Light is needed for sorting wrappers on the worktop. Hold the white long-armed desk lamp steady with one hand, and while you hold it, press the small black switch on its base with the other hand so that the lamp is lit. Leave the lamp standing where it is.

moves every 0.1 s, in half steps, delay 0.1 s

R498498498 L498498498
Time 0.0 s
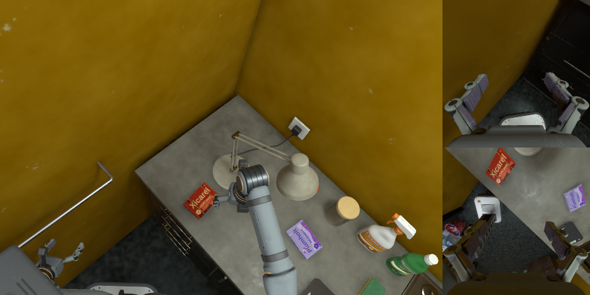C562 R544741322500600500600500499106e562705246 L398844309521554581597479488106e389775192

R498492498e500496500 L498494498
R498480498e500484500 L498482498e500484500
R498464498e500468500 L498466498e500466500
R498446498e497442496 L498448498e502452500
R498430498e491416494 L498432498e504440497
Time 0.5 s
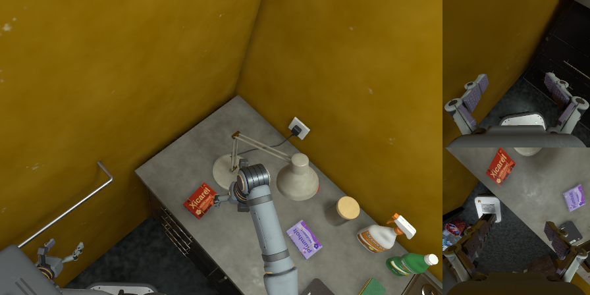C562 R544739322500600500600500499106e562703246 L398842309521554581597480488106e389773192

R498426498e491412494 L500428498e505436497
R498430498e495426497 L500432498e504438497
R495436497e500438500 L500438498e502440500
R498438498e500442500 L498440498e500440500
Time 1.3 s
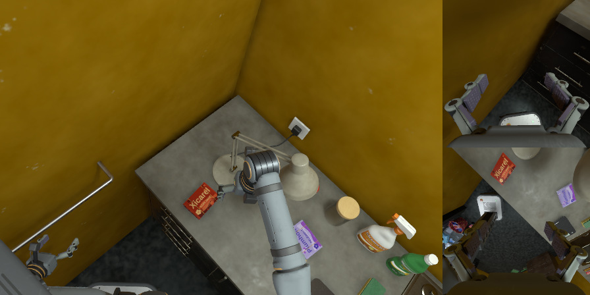C562 R544720322500600500600500499106e561681245 L398823309521554581597480488106e389755191

Re509498506 Le497476505
R498492498
hold
hold
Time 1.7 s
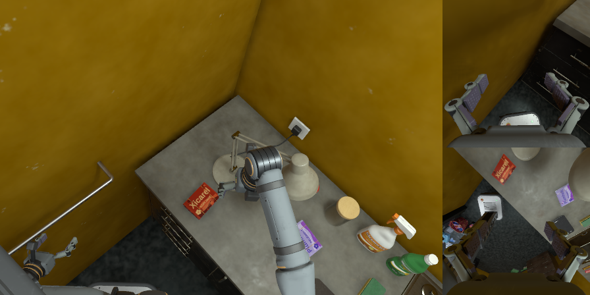C562 R544716322500600500600500499106e562680246 L398819309521554581597480488106e389750192

hold
R497502505504502499500 L511484494499506494500
R497510517508502498493 L526468488498514490500
R498520531514504499500 L549448480496524482500
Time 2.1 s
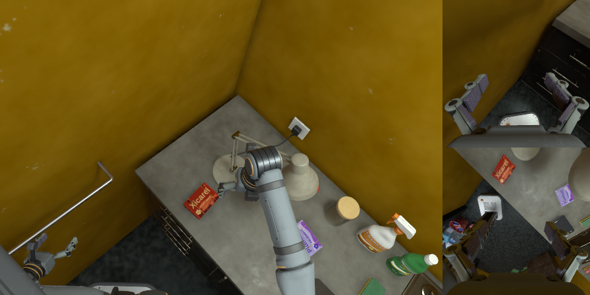C562 R544716323500600501600500499106e562681246 L400817309524554580597478486106e389749191

R499526543520504498488 L564430475498532478500
R496530552524504497500 L575416468496538472500
R496534558526504497492e509574525 L581406467498542470500
R494534560526506497500e504558522 L583400465499544467500
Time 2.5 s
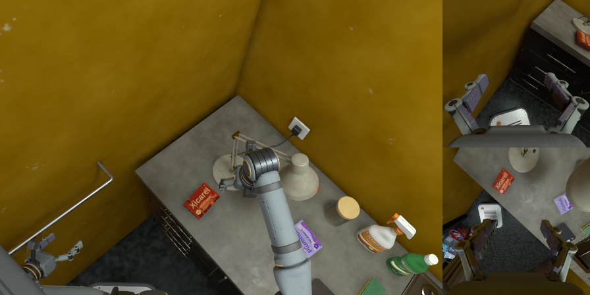C562 R545721330501599512600499496090e564689249 L410806305544552574589466471106e390745188

R493534563528506496494e503538516 L581396465501546467500
R493532563528506496500e502520510 L579392467503546467500
R493532563528506496494e500522508 L576388470503546467500
R493530563528506496500e499546516 L569384478505546466500
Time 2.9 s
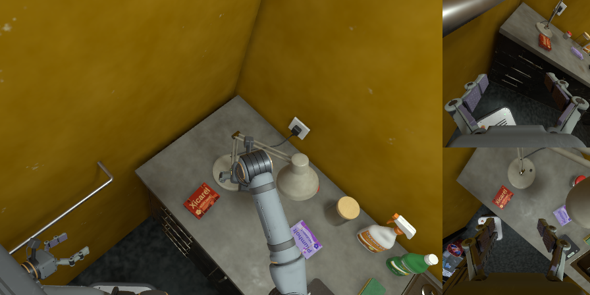C562 R544727340504597525600498493080e564695251 L423790300567543561574453452106e391745187

R493532563528506496495e499572525 L565380487505548466500
R493532563528506496500e494588532 L560374504508548468500
R491530563528508496494e490592531 L553368522510546471500
R491530563528508496500e485586528 L543364540513542475500
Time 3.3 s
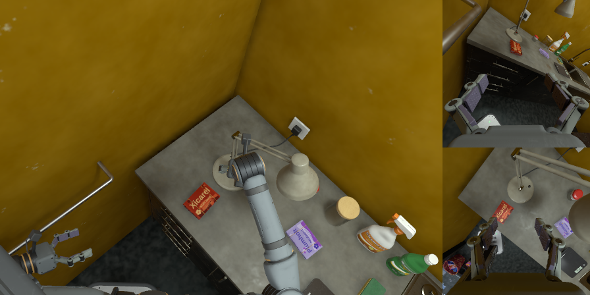C562 R543732349506592539599498489071e564707255 L433772300585528544552444435106e390752194

R490530561528508496500 L536360554516538478500
R492530559526508497500 L525360562517532482500
R489530557526506497500 L518358566518524486500
R491528555526506497500 L511358565518518490500
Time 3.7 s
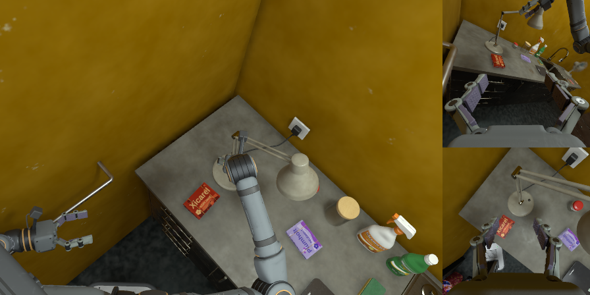C562 R542737359509586551599498485070e561719259 L438751310594516530534446423106e390767216

R490528551528506496500 L509354562519512492500
R491526547526508497500 L505352556519508492500
R492522540524506497500 L504348548518504490500
R492518532518506498500 L502346540518502490500
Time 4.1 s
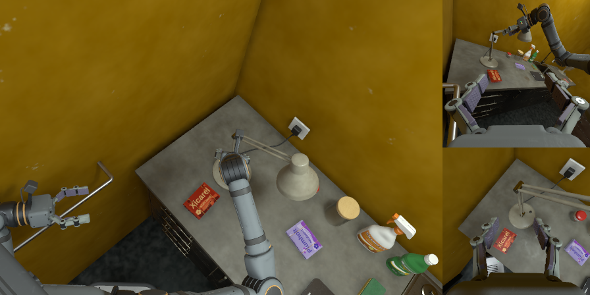C562 R541741366512579560598499482070e558727260 L439731318596511526528451417106e391772235

R493512524514504499500 L500344531520500488500
R495506513 L498342521520500488500
R497502505506502499500 L498340511521500485500
L500340498521500483500
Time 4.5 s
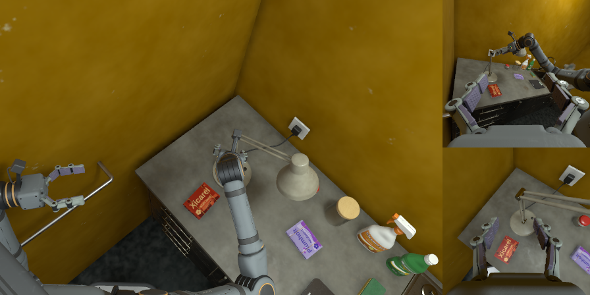C562 R541744371514574565598500479070e554733262 L440708323597504526525458413106e392772262

R495496495500500500500 L495496497500500498500
hold
hold
hold
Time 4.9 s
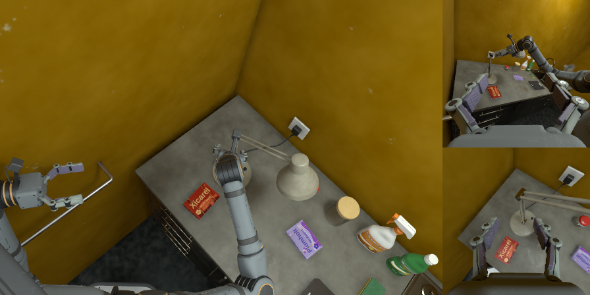C562 R540743370514574565598500479070e554733262 L439708323597503526525458413106e392772262

hold
L500502488501504494500
L501504473503510487500
L503500454503518477500
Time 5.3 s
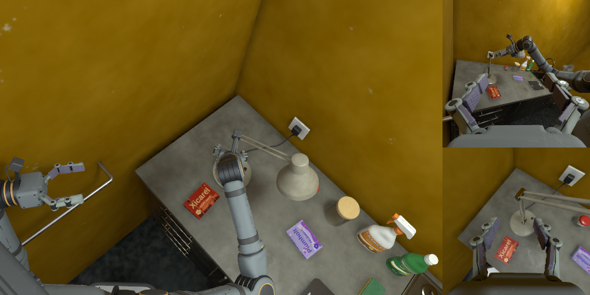C562 R541744371513574565598500479070e554733262 L440708323597501524522457412106e392772260

L502492438504524471500
L499478427505530466500
L494466422507534464500
L488450421509536463500
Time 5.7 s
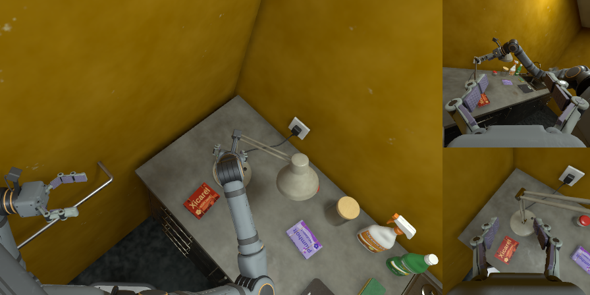C562 R541743370514574565598500479070e554733262 L440706313598485510503458409106e392773251

L481438420509538463500
L474426422511540465500
L469420421512542467500
L461416422514542467500
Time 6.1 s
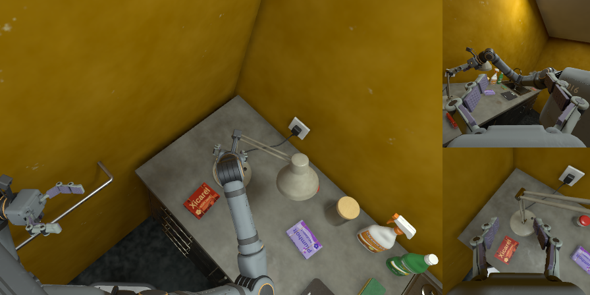C562 R541744370514574565598500479070e554734262 L438698302595469493481463409106e391773250

L457412421514542469500
L452410424514542469500
L448410427514540470500
L450414437513536475500
